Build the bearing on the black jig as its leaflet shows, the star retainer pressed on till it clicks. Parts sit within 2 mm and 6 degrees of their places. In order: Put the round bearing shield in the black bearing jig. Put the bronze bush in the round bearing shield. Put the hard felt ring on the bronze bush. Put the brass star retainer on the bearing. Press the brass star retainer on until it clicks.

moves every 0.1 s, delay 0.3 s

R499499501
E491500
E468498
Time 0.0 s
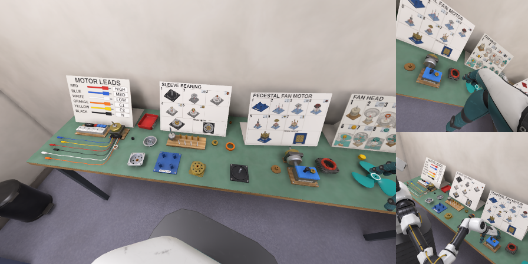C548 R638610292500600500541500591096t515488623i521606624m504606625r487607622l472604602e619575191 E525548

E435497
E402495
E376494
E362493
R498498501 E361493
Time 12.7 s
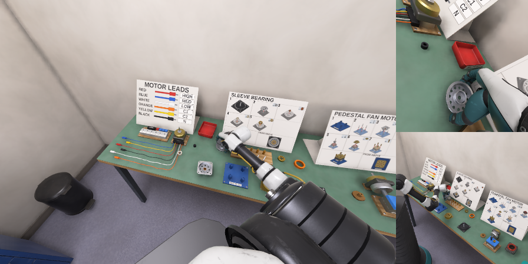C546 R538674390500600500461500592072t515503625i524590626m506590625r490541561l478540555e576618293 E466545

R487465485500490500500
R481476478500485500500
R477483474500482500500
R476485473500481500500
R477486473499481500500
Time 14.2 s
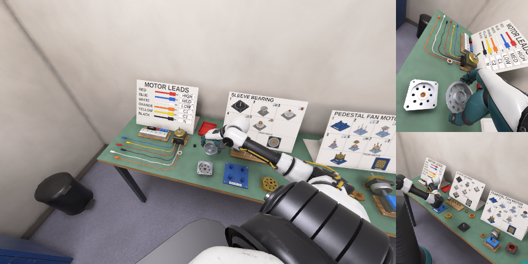C546 R519650367500600500417500556072t515503624i524590626m506589626r490541561l479540555e592603295 E466545

B500500499
B497497493
B493493481
B488488466
B483484453
B479480443
B476478435
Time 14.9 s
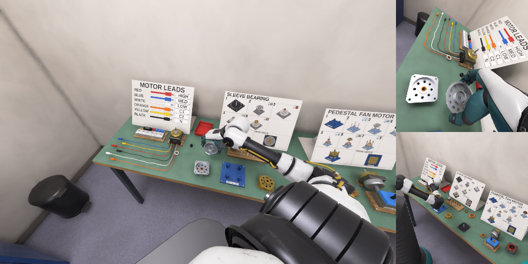C546 R519650367500600500417500556072t515503624i524590626m506589626r490541561l479540555e592603296 E466545

B474476428
B472475425
B473476425
B474477429
B476478436
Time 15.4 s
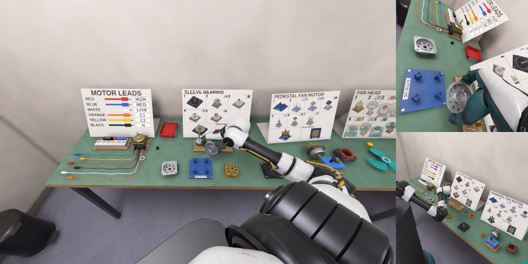C546 R519650367500600500417500556072t515503624i524590626m506589626r490541561l479540555e592603294 E466545

B480481445
B484485454
B489489468
B494494482
hold
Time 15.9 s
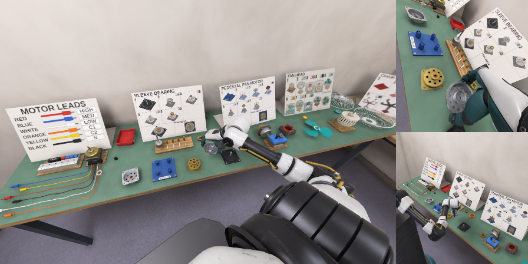C545 R518650367500600500417500556072t515503624i524590626m506589626r490541561l479540555e588603297 E466545

hold
hold
hold
hold
R505501502
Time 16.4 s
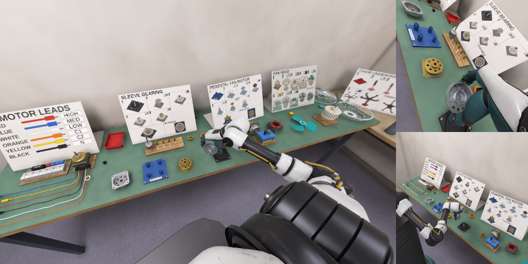C545 R518650367500600500417500556072t515503624i524590626m506589626r490541561l479540555e591604295 E466545

R510505505500499500500
R519511510500498500500
R525515514500497500500
R529517517500496500500
R528516516500496500500
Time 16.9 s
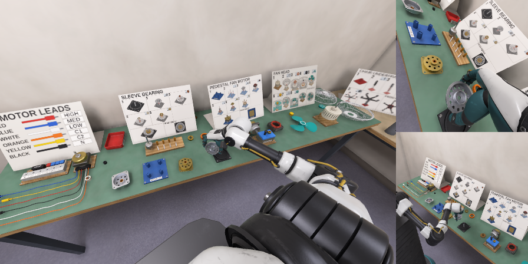C545 R521652369500600500417500556072t515503624i524590626m506589626r490541561l479540555e593601295 E466545

R522511512
R514507507501499500500
R506502503501499500500
R502500500
hold
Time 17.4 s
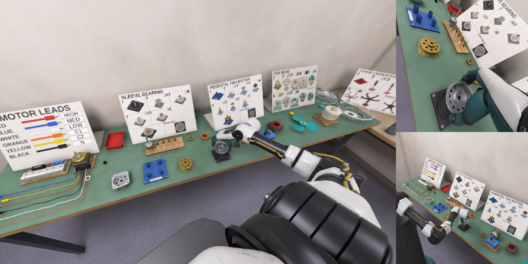C546 R533660376500600499414500551072t515503624i524590626m506589626r490541561l479540555e595596298 E466545

hold
hold
R498501499499501499500
R497504498499502499500
R497505498
R499506498
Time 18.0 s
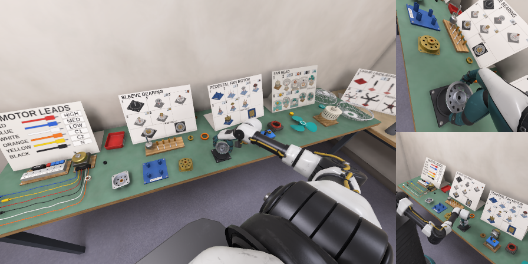C546 R535661377500600500414500551072t515503624i524590626m506589626r490541561l479540555e596595298 E466545

R500508499
R499511499
R499512499
R499513499
R499511500
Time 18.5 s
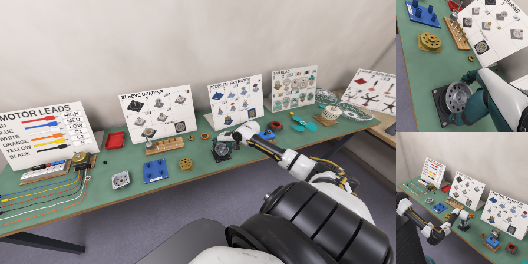C546 R535665376500600499415501552072t515503624i524590626m506589626r490541561l479540555e594600296 E466545

R499508499
R499504499
hold
hold
hold
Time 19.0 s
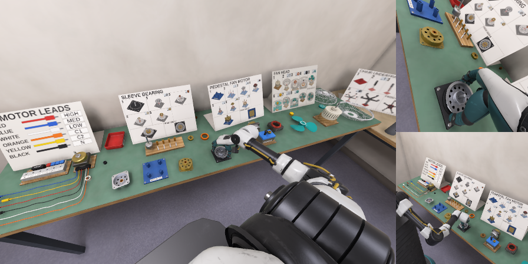C546 R535671376500600499415501552072t515503624i524590626m506589625r490541561l479540555e590606295 E466545

Rt500503500i499499500
Rt500499500i500499500m500499500
Rt500498500i500502500m500502500
Rt500496500i500504500m500505500
Rt500493500i500508500m500510500r500500501l500500501
Ri500506500m500510500r500500502l500500502
Rt500497500m500505500
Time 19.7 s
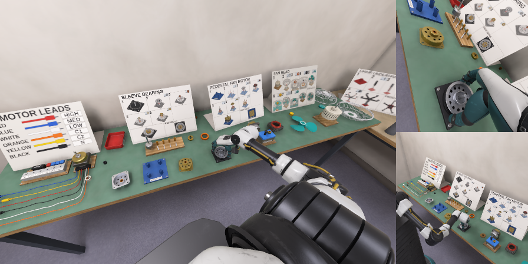C545 R535671376500600500415500552074t515501624i524591625m506589625r490541561l479540555e589606295 E466545

Rm500501500r500500502l500500502
Rm500498500r500500502
Rl500500502
Rm500499500r500500502
Rr500499501l501500501
Rr500499501
R499497500t500506500i500495500m500494500
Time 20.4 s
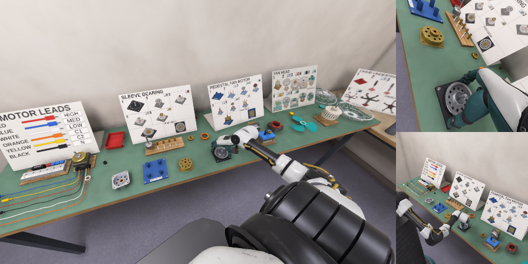C546 R535671376500600499415501552089t515495624i524598626m506598625r490541565l478539559e589606295 E466545

R499491500t500512500i500488500m500488500
R500483500t500512500i500489500m500488500
R500475500500503500500t500511500i500489500m500488500
R500470501500506500500t500496500i500489500m500504500
R500475504500511500500i500489500m500507500
R501484506500515500500i500488500
R502492507500518501500t500503500i500501500m500497500
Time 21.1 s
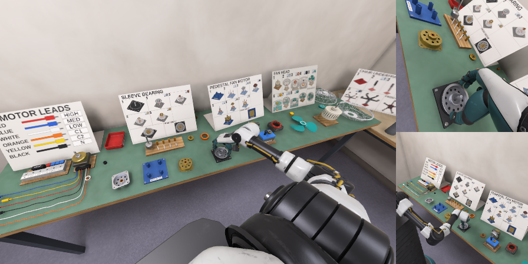C546 R535666376500600500415501553062t515508624i524585626m506585625r490540566l479540559e593601296 E466545

R502495507500518500500t500507500i500503500m500494500r500500498l500500498
R501497507500518500500t500510500i500494500m500490500r499500500l500499500
R501498507500518500500t500511500i500494500m500488500r500500501
R501498507501517500500t500511500i500493500m500488500r500500501l500500501
R501499506501515499500t500511500m500488500
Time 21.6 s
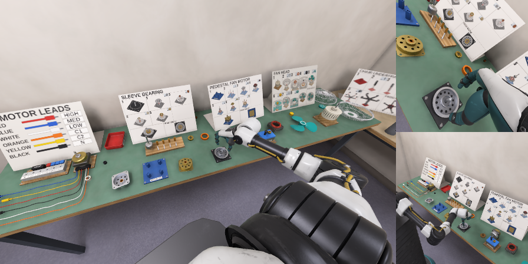C546 R536658380500600499431500572061t515506625i524576626m506587625r490540565l479540559e596597296 E466545

R501499504500511499500t500511500m500495500
R500499503500507500500t500504500m500495500
R500498501500504500500t500504500
Rt500503499i499498499m500497499r500500499l500500499
Rt500502500i500500499m500499500r500501500l501500500
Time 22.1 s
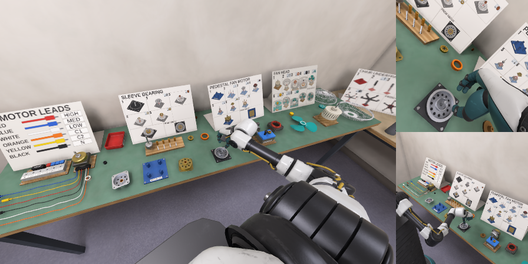C546 R537658383500600499453500588032t515522625i524567626m506570625r490540566l479539559e592604294 E466545

Rr500500501
Ri500501500r500500501l500500501
R499499500 B500498502
B500492510
B501483522
R501500501 B501474534
